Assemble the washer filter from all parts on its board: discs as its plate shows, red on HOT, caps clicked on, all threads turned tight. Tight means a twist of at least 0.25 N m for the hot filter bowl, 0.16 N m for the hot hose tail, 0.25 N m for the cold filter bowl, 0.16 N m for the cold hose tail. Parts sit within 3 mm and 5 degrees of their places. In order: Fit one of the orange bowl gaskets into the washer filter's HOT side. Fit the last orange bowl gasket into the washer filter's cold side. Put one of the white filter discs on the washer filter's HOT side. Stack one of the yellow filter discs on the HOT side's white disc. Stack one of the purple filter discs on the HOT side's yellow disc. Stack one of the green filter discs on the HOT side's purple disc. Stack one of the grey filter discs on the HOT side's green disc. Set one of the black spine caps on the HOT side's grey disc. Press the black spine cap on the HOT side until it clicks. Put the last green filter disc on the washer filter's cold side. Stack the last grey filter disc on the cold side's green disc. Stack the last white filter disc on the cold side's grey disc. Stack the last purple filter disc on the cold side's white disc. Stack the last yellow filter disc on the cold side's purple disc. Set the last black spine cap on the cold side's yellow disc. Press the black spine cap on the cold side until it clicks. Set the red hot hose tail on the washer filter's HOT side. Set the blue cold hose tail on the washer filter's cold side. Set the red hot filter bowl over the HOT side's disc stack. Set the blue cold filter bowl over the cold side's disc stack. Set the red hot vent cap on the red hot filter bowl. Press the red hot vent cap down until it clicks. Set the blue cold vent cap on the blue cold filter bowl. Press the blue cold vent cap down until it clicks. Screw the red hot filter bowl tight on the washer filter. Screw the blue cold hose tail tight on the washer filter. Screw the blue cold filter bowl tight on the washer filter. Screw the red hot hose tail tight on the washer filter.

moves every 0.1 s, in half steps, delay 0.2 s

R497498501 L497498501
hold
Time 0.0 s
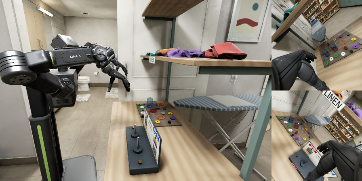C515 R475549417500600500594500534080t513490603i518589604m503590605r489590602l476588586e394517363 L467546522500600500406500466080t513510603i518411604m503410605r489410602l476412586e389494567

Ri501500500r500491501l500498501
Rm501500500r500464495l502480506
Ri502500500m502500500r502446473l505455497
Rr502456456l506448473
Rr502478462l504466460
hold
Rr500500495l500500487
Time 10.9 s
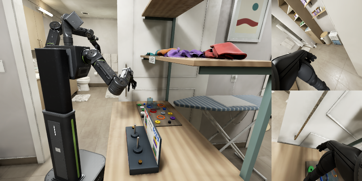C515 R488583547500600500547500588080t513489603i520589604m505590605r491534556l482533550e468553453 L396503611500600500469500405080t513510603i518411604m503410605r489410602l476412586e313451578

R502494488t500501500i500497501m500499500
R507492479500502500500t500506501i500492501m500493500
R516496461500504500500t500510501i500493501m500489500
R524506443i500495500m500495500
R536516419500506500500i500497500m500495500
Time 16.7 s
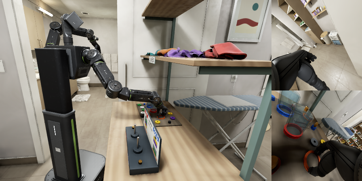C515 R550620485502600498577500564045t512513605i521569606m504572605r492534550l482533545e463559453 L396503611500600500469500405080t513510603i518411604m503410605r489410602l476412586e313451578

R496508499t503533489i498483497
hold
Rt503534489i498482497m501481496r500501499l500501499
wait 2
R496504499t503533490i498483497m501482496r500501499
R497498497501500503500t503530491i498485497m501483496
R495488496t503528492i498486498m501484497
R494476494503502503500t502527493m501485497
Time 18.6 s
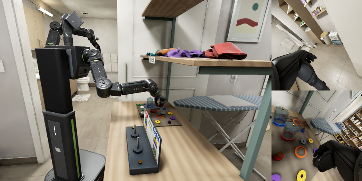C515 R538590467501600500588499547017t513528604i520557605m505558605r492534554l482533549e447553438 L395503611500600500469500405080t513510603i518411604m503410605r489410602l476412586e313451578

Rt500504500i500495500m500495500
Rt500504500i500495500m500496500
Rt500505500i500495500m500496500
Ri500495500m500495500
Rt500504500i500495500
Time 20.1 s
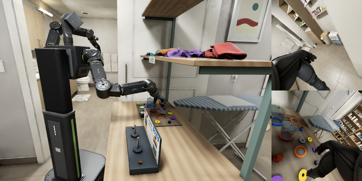C515 R542599474500600500590500544062t513502605i520577606m506577605r492534555l482533550e450556442 L396503611500600500469500405080t513510603i518411604m503410605r489410602l476412586e313451578

R526562564501514498500
R520548551501512498500
R517534536501508498500
R511524523500506500500
R504516512500504500500
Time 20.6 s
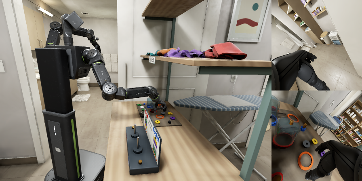C515 R547611486500600500593500536065t513500605i520579606m506578605r492534555l482533550e456562452 L396503612500600500469500405080t513510603i518411604m503410605r489410602l476412586e313451578

R502508505
hold
hold
hold
R497510501498500499500
R496520501
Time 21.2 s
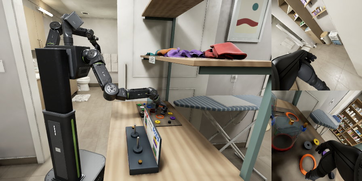C515 R548613488500600500594500534065t513500605i520579606m506578605r492534555l482533550e457563454 L396503611500600500469500405080t513510603i518411604m503410605r489410602l476412586e313451578

R496528501496500499500
R496530499
R498528499
R498524499
R498518499
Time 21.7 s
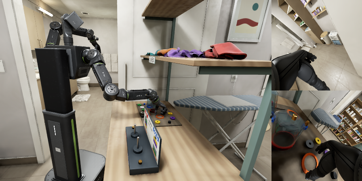C515 R548618488500600498594500534065t513500605i520579606m506578605r492534555l482533550e457565455 L396503611500600500469500405080t513510603i518411604m503410605r489410602l476412586e313451578

R497514501
hold
hold
R496502499m500501500
Rt500502500m500499500
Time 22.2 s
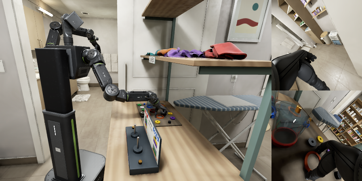C515 R548621488501600498594500534065t513500605i520579606m505578605r492534555l482533550e457565456 L395503611500600500469500405080t513510603i518411604m503410605r489410602l476412586e313451578

Rt500507500i500497500m500496500r500500498l500500498
Rt500512500i500495500m500494500
Rt501521499i500490500m500488499r500500497
Rt502534495i499483500m500482498l501500498
R497500497t502534494i499483500m500481497r500500498
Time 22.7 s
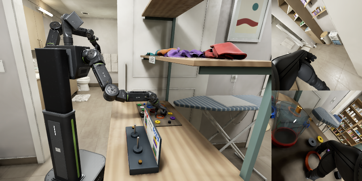C515 R548621488501600498594500534060t512504605i520577606m505576605r492534554l482533548e457565456 L396503611500600500469500405080t513510603i518411604m503410605r489410602l476412586e313451578

R497500497t501529495i499486499r500500498l501501498
R497504497t502521496m500486498r500500498l500500498
R499502497t502522495m500485497r500500498
Rt502523495i499490499l500500498
R497504497t502525494m500484497r500501498l500501499
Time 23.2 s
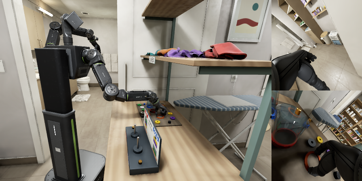C515 R548620488501600498594500534046t513512605i520569606m505573605r492534550l482533546e457565456 L395503611500600500469500405080t513510603i518411604m503410605r489410602l476412586e313451578

R497506497
R497508497t502527493i499489498m500483496l500501499
Rt502528493i499488499r499501499
Rt502529492m500482496l500501499
Rt503530492i499487499m500481496
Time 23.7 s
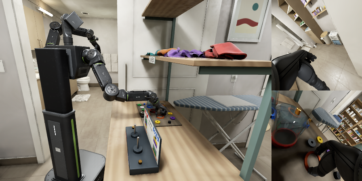C515 R548620488501600498594500535046t513512605i520569606m504572605r491535548l482535543e457565456 L395503612500600500469500405080t513510603i518411604m503410605r489410602l476412586e313451578

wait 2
R497504497t502528493i499488499m500483497r500501499l500500499
R497498497502502501500t502526494i499489499m500484497
R495490496t502524495i499490499
R491478495t502523495i499491499m500485497
R479462488504500501500t502522495
R460450480i499492499m501486497
R436440470502502501500t501521496
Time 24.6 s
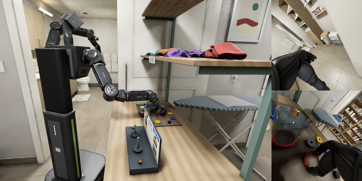C515 R547618488501600499594500534046t513512605i520569606m504572605r491536547l482535543e456565454 L396503611499600500469500405080t513510603i518411604m503410605r489410602l476412586e313451578

R417436459
R402434447500504500500
R393436437502504501500t501520496m500487497
R388440432501506503500
R388444427501506503500
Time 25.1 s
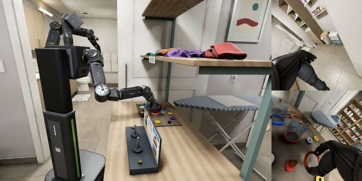C515 R532606479501600500595499532046t513512605i520569606m504572605r491536547l482535543e441563444 L396503611500600500469500405080t513510603i518411604m503410605r489410602l476412586e313451578

R390446420499506502500
R392450414500506500500
R397452407500508500500e379478488
R401456402500510500500e383494508
R408460394499512502500e394498518
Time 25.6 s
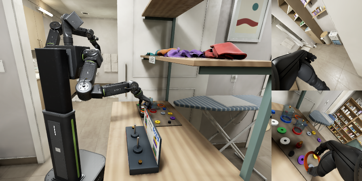C515 R511595464501600500596499528046t513512605i520569606m504572605r491536547l482535543e417556435 L396503611500600500469500405080t513510603i518411604m503410605r489410602l476412586e313451578

R417466386499514502500e407484512
R433472375499516502500e427474502
R448476368500520500500e452490509
R469482362500522500500e487516519
R488488363500522500500e519540526
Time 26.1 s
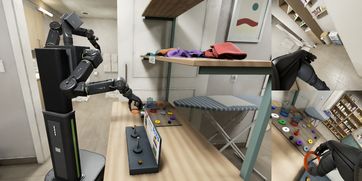C515 R496588441500600500598500518046t513512605i520569606m504572605r491536547l482535543e400553437 L395503611500600500469500405080t513510603i518411604m503410605r489410602l476412586e313451578

R505496377499522502500e545548524
R514502397499520502500e559546520
R518504424499518502500e551530511
R518504447500514500500
R514502467
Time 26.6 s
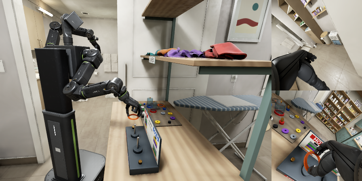C515 R496587418500600501600500504046t513512605i520569606m504572605r491536547l482535543e406561441 L395503611500600500469500405080t513510603i518411604m503410605r489410602l476412586e313451578

R508500482498506499500
R503500491
hold
hold
hold
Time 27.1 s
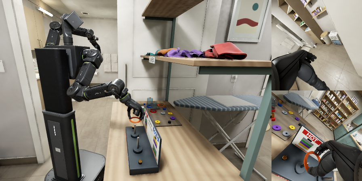C515 R498588413500600500600500500046t513512605i520569606m504572605r491536547l482535543e409561441 L395503611500600500469500405080t513510603i518411604m503410605r489410602l476412586e313451578

hold
hold
R499500502
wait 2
R497514501
R497528503
R497544503e502526524
R497554503e507532530
R497560501e511536536
